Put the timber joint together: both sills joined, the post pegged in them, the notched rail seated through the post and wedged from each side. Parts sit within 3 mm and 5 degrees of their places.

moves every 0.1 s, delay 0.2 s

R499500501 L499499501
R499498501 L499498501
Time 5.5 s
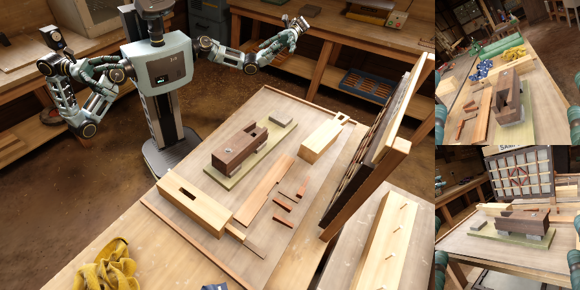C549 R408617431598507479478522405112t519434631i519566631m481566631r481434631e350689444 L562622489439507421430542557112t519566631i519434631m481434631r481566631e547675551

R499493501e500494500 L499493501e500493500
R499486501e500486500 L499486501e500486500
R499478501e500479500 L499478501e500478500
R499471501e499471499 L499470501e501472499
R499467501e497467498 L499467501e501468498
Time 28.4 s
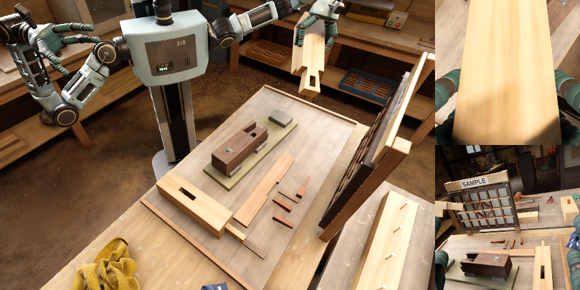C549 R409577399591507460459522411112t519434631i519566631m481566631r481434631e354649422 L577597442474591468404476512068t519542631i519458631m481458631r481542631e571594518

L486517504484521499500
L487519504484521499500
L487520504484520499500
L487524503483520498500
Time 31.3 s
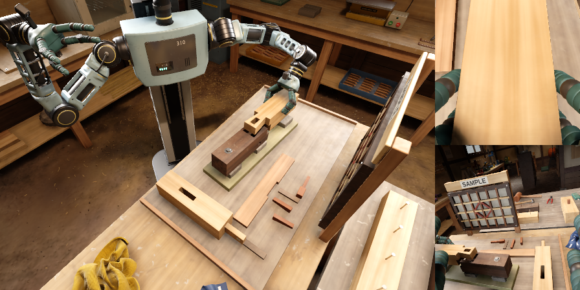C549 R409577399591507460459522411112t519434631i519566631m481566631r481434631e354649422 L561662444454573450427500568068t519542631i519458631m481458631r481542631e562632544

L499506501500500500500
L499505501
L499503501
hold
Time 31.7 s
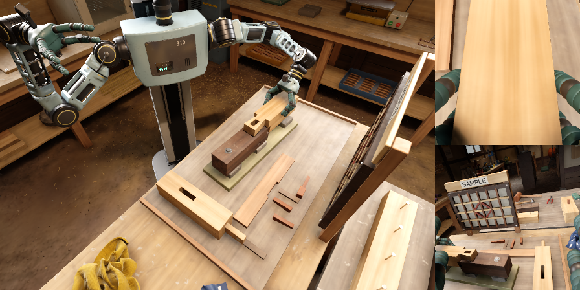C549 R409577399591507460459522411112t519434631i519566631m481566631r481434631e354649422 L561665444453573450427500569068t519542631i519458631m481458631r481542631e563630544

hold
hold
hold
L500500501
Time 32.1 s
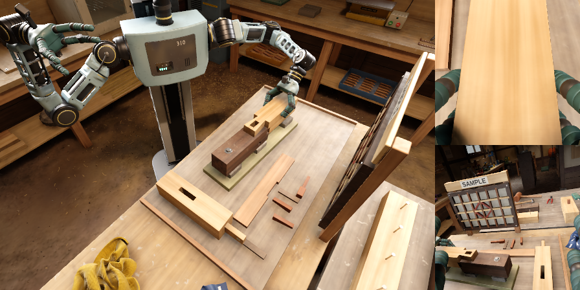C549 R409577399591507460459522411112t519434631i519566631m481566631r481434631e354649422 L561666444453573450427500569068t519542631i519458631m481458631r481542631e563630544

L499502501
L499506501
L499509501
L499511501e501494501
L499513501e502492500
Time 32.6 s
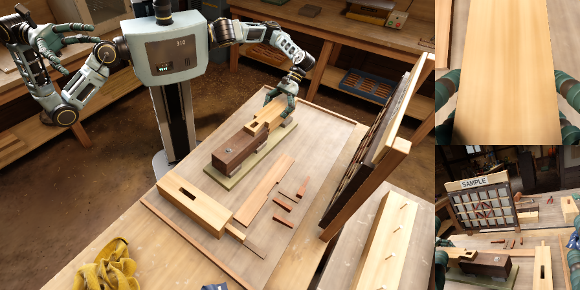C549 R409577399591507460459522411112t519434631i519566631m481566631r481434631e354649422 L561668444453573450427500569068t519542631i519458631m481458631r481542631e563630544

L499512501e502492500
L499510501e502494499
L499507501e502494499
Le502493499
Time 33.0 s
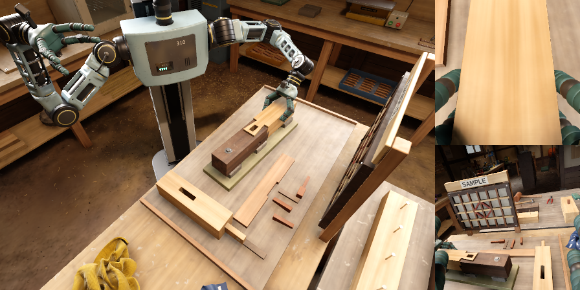C549 R409577399591507460459522411112t519434631i519566631m481566631r481434631e354649422 L561672444453573450427500569068t519542631i519458631m481458631r481542631e563628544

L500501501
hold
hold
hold
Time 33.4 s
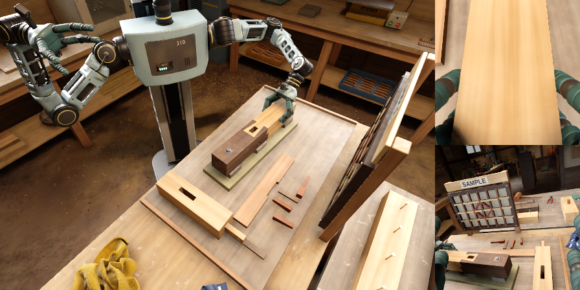C549 R409577399591507460459522411112t519434631i519566631m481566631r481434631e354649422 L561673444453573450427500569068t519542631i519458631m481458631r481542631e564626544

L499501501t500477497i500535492m500535492r500465492
Lt500492499i500512499m500512499r500488499
Lt500501500i500499500m500499500r500501500
Lt500503500i500497500m500497500r500503500
Lt500505500i500496500m500496500r500505500
Lt500511500i500490500m500490500r500510500
Lt500509500i500491500
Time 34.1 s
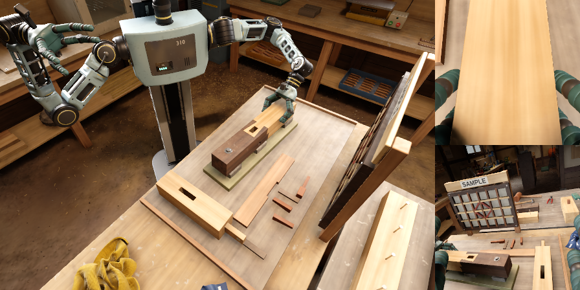C549 R409577399591507460459522411112t519434631i519566631m481566631r481434631e354649422 L561674444453573450427500569074t519544631i519455631m481454631r481544631e564626544

Lt500505500i500495500m500495500r500506500
Lr500502500
hold
hold
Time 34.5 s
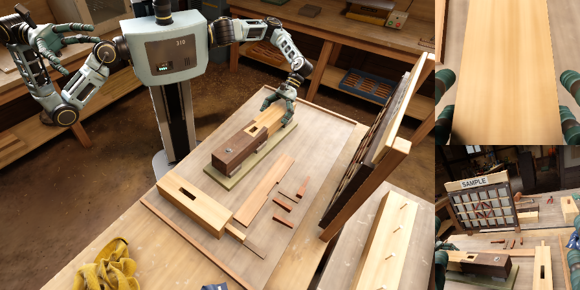C549 R409577399591507460459522411112t519434631i519566631m481566631r481434631e354649422 L561674444453573450427500569090t519553631i519447631m481447631r481553631e564626544

hold
hold
hold
L500500501
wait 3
R500502496501500500500t500505500i500495500m500495500r500505500 L500496502t500503500i500497500m500497500r500503500
R502504489502501500500 L501492502
R505509476505502499500t500505500 L503483504
R509515464507503499500t500504500i500496500m500496500r500504500 L504475506m500499500
R515523452510504500500t500504500i500496500m500496500r500504500 L506466508499500501500
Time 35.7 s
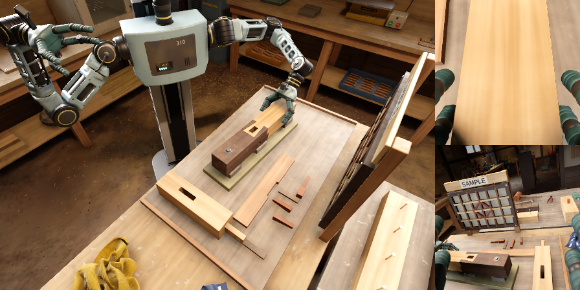C549 R409578397591508460459523412107t519439631i519562631m481562631r481438631e355650423 L561673444453573450427500569094t519555631i519445631m481445631r481555631e563626544

R519529445511505501500t500503501i500495501m500495501r500505501 L507460509498500503500
R524535442511505503500t500512502i500481503m500481503r500520503 L508455509495500506500
R527540443511506504500t500504500i500494501m500494501r500506501 L508451508492500509500e496509503
R531544447511505506500t500512501i500482502m500482502r500518502 L508448508488500512500
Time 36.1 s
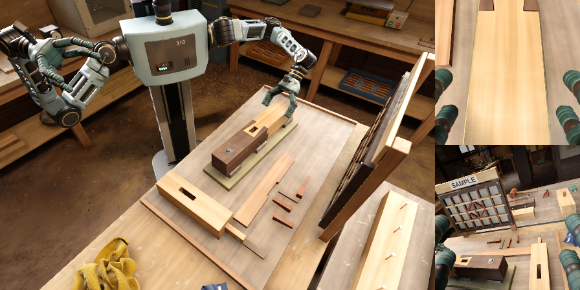C549 R414585382590512457456532416098t519443632i519557632m481557632r481443632e355652424 L563663446452572449427500568095t519556631i519445631m481445631r481555631e562627546

R534548451510505507500t500494498i500508497m500508497r500491497 L508446507485500515500
R536550456509504509500 L509445507483500517500
R538553461508504510500i500512497m500512497r500488497 L508444506481501518500
R540555466507503512500 L508444506481501519500
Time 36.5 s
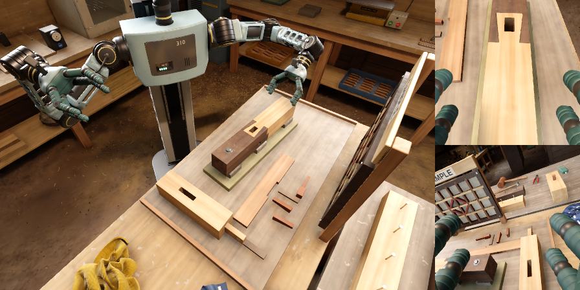C549 R424598365587522455450538422082t519449632i519547633m481547633r481453633e355651423 L566647448444559441427499568095t519556631i519445631m481445631r481555631e561630547

R541557470506503513500t500499500e510496487 L508444506481501519500e500508496
R543558475505502514500i500501500m500501500r500499500e515498485 L508447506482500518500
R544559479504501515500e520501484 L507452505484500517500
R545559484503500516500 L505462504487500514500
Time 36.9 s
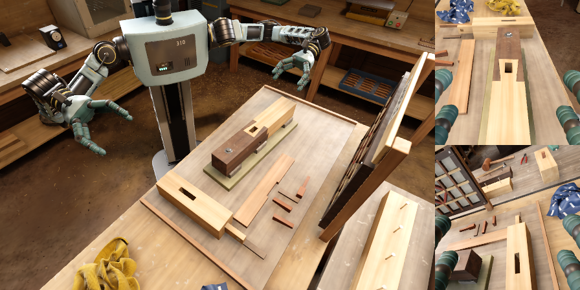C549 R436615354582536455443538427097t519443631i519556631m481556631r481444631e357650420 L568629449435535432427498569095t519556631i519445631m481445631r481555631e561632546

R546560489502499517500 L504472503490500510500
R546560494501498518500 L502482502
R547560498500498518500
R547560502498497519500
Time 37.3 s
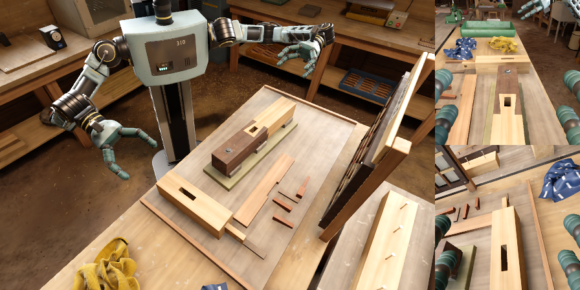C549 R450634349575551457438530428097t519443631i519557631m481557631r481443631e365650415 L570617450432516429428497569095t519556631i519445631m481445631r481555631e561633545

R547559506496496520500 L499498501499500501500
R544556509495495520500e537509490
R540551511495494519500e536509492
R532541511495495516500
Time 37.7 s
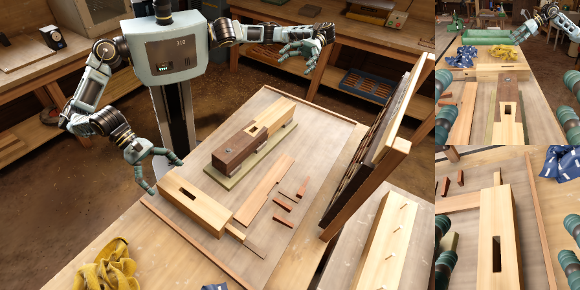C549 R465653349564564458436516425097t519443631i519557631m481556631r481443631e375653411 L571616450431514429428497569095t519556631i519445631m481445631r481555631e561633545

R523529509496496512500
R513517506
hold
R501503502499499501500
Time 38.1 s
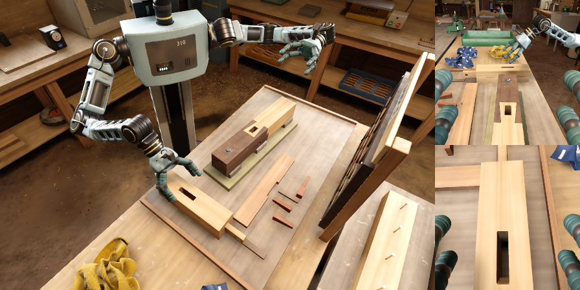C549 R474666351555572458438502422097t519443631i519556631m481556631r481443631e382655409 L571616450431513429428497569095t519556631i519445631m481445631r481555631e561633545

hold
hold
hold
R499499500
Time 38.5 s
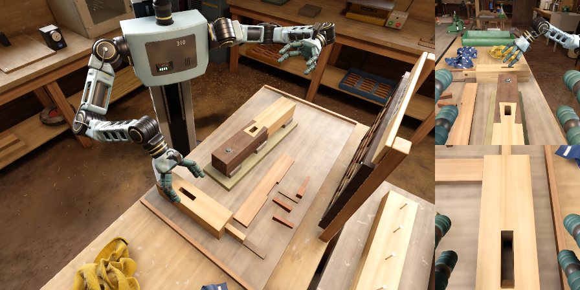C549 R476668352554573458439500421097t519443631i519556631m481556631r481443631e383655409 L571616450431513429428497569095t519556631i519445631m481445631r481555631e561633545

hold
L498499501
L497499500
hold
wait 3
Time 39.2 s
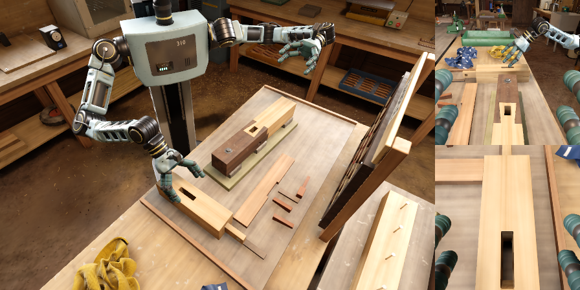C549 R476667352554573458439500421097t519443631i519556631m481556631r481443631e383655409 L570616450431513429428497569095t519556631i519445631m481445631r481555631e561633545

R499501500
R499504500
R501509499
R502514498
R504521497
R505526496
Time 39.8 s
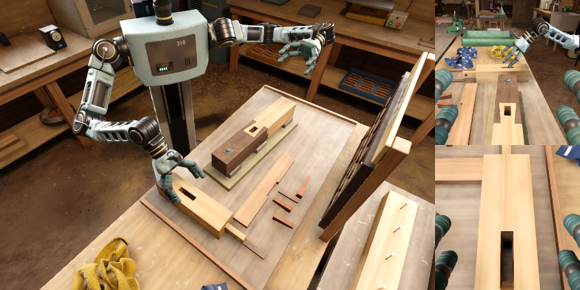C549 R476669351554573458439500421097t519443631i519556631m481556631r481443631e383655410 L570616450431513429428497569095t519556631i519445631m481445631r481555631e561633545

R506531496
R506532495500501500500
R505529495
R504524496t500505500i500495500m500495500r500505500
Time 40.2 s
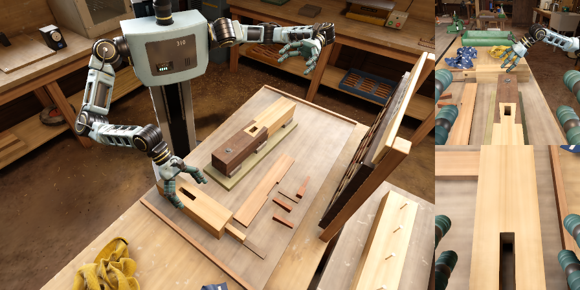C549 R478677350554573458439500421097t519443631i519556631m481556631r481443631e385657411 L570616450431513429428497569095t519556631i519445631m481445631r481555631e561633545

R503518498
R501512499500500500500t500505500i500495500m500495500r500505500
Rt500505500i500495500m500495500r500505500
Rt500505500i500494500m500494500r500505500
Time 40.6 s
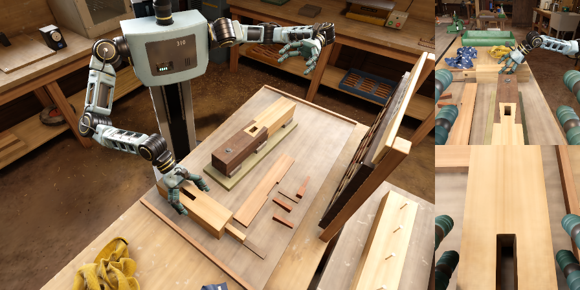C549 R480685349554573458438500421090t519447631i519553631m481553631r481447631e386659412 L570616450431513429428497569095t519556631i519445631m481445631r481555631e561633545

Rt500505500i500494500m500494500r500505500
Rt500505500i500494500m500494500r500505500
Rt500505500i500494500m500494500r500505500
Rt500505500i500494500m500494500r500505500
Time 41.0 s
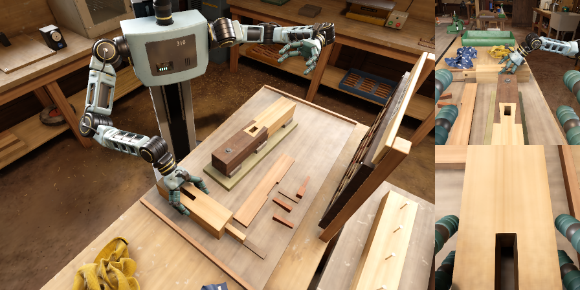C549 R480686349554573458438500421078t519453631i519547631m481547631r481452631e386659412 L570616450431513429428497569095t519556631i519445631m481445631r481555631e561633545

Rt500501500i500494500m500494500r500505500
Rt500501500i500498500m500498500r500502500
Rt500513499i500482499m500482499r500519499
Rt500525497i500465494m500465494r500535494
Rt500532494i500454487m500454487r500546488
hold
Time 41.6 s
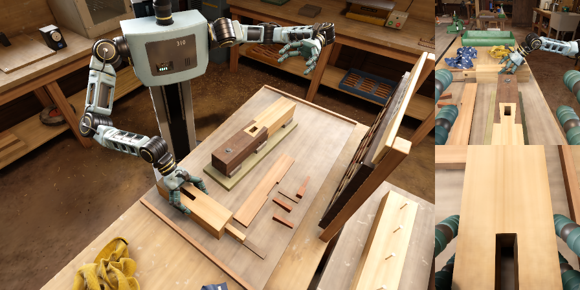C549 R480686349553573458438500421069t519457631i519542631m481542631r481457631e386659412 L570616450431513429428497569095t519556631i519445631m481445631r481555631e561633545

R499498500
R499497500
R499492500
R499487500
R499479501
R499475502
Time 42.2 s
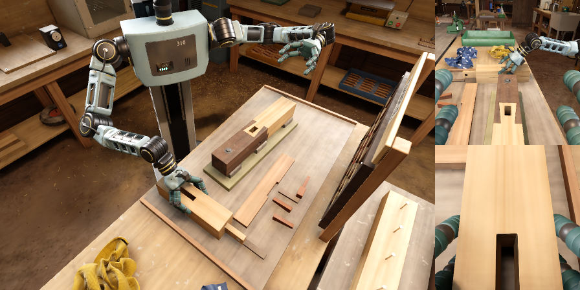C549 R480685348553573458438500421068t519458631i519542631m481542631r481458631e386659412 L570616450431513429428497569095t519556631i519445631m481445631r481555631e561633545

R498474502
R498477501e504496496
hold
R499491501
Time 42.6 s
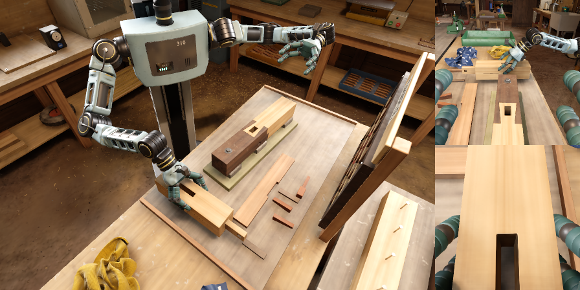C549 R480678348553573458438500421068t519458631i519542631m481542631r481458631e386657410 L570616450431513429428497569095t519556631i519445631m481445631r481555631e561633545

hold
hold
hold
hold
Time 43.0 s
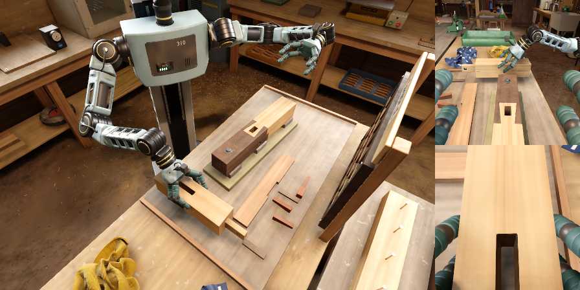C549 R480677348553573458438500421068t519458631i519542631m481542631r481458631e387657410 L570616450431513429428497569095t519556631i519445631m481445631r481555631e561633545

hold
hold
R497497502
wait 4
R499494502501501499500
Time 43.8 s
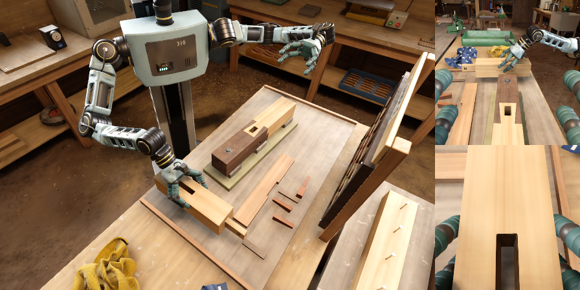C549 R480676349554573458438500421068t519458631i519542631m481542631r481458631e387657410 L570616450431513429428497569095t519556631i519445631m481445631r481555631e561633545

R500489504504502498500
R503480507508504497500
R506471510512505495500
R510463514516507494500
R512458517519509493500
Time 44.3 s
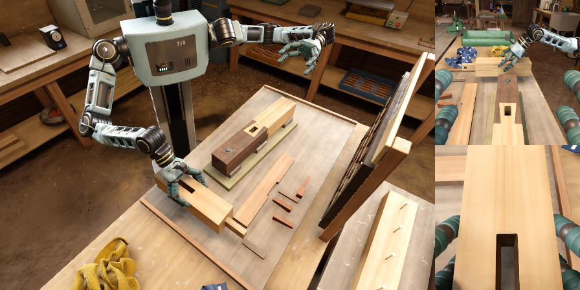C549 R480673350554574460436505423068t519458631i519542631m481542631r481458631e388656409 L570616450431513429428497569095t519556631i519445631m481445631r481555631e561633545

R514455520521511493500
R516455522522511493500
R518455524523511494500
R519456526523511494500e534486493
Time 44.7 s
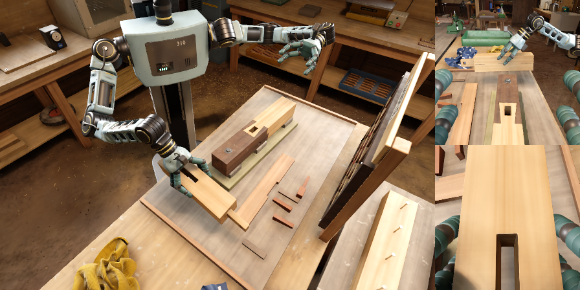C549 R484662355556577470430524433068t519458630i519542631m481542631r481458631e395652406 L570616450431513429428497569095t519556631i519445631m481445631r481555631e561633545

R520457528523512495500
R521459529523512496500
R522460530523512496500
R523463530523512497500
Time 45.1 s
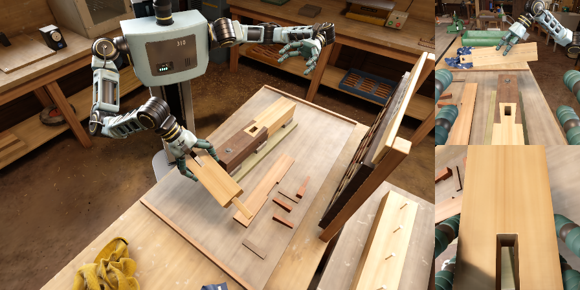C549 R491649362558580482425543450068t519458630i519542631m481542631r481458631e405647404 L570616450431513429428497569095t519556631i519445631m481445631r481555631e561633545

R523464531523512498500
R524465532523512498500
R524466533523511499500e529477500
R525468533523511500500e525474499
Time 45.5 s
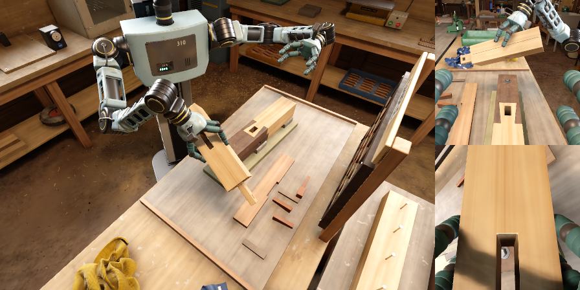C549 R498638372559581495421555473068t519458630i519542631m481542631r481458631e415642403 L570616450431513429428497569095t519556631i519445631m481445631r481555631e561633545

R524469533523511501500e522471498
R524471533523512501500e522473500
R524472533524512502500e521474502
R524473533524512503500e520473503
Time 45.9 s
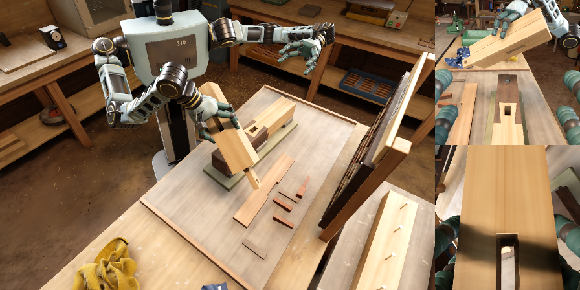C549 R507629382558581508419559497068t519458630i519542631m481542631r481458631e423634403 L570616450431513429428497569095t519556631i519445631m481445631r481555631e561633545

R523475532523512504500e520475505
R523476531523512504500e522478508
R522477530523511505500e520476508
R522479529523511505500e519474507
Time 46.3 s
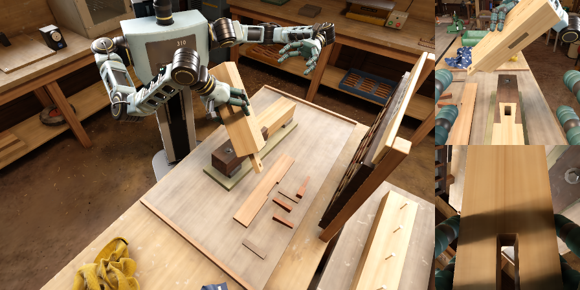C549 R515621392557579520418553522068t519458630i519542631m481542631r481458631e430626404 L570616450431513429428497569095t519556631i519445631m481445631r481555631e561633545

R521480528522511506500e515472506
R519482527522511507500e515473507
R518483525522511508500e514476507
R517484524522511508500e514475510
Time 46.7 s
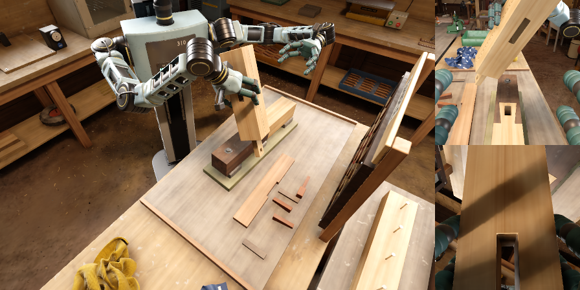C549 R522616401555577532419540543068t519458630i519542631m481542631r481458631e435618406 L570616450431513429428497569095t519556631i519445631m481445631r481555631e561633545

R516486522522510509500e513475511
R514488520522510509500e514477511
R511492517520509509500e510481510
R509497514517508508500e507488509
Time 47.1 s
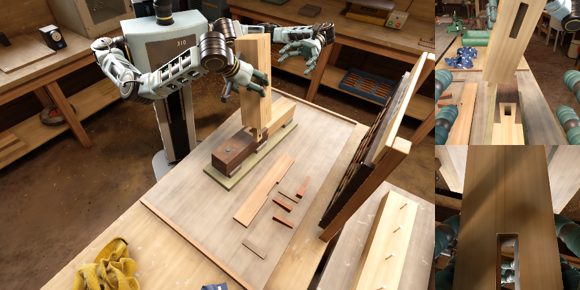C549 R529612409552573544422520559068t519458630i519542631m481542631r481458631e439611409 L570616450431513429428497569095t519556631i519445631m481445631r481555631e561633545

R506503510512506506500e505495506
R502508506508504504500
R500509503
R498508502
